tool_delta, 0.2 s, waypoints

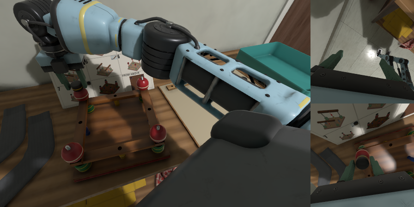R -273 313 380, 0 100 0, 98 0 20, 44. L -536 313 -287, 0 100 0, 78 0 63, 110. Base. Head -39 47. Camera 469, 0 73 68, 100 0 0

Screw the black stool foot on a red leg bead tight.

R500500500500500444500 L500500500 B500500500 E500500
